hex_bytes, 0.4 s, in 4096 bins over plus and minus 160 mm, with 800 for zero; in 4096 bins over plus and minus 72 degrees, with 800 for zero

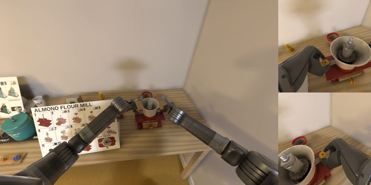R 155 565 522, -45 77 45, 70 0 71, 8, tips 10 33 122, 16 67 125, 7 45 63, -10 43 55, -22 42 51. L -16 566 508, 42 91 8, 18 0 -98, 9, tips 19 -31 123, 15 -66 124, 7 -45 62, -10 -43 56, -22 -42 51. Base. Camera 693, 0 63 78, 100 0 0

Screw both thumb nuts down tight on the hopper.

8027FD7F37D5800833FFF80D7FF8008008008008008008008008008008008008008067FD7FA7E97FD82FFFF8008008008008008008008008008008008008008008007FF8007FE
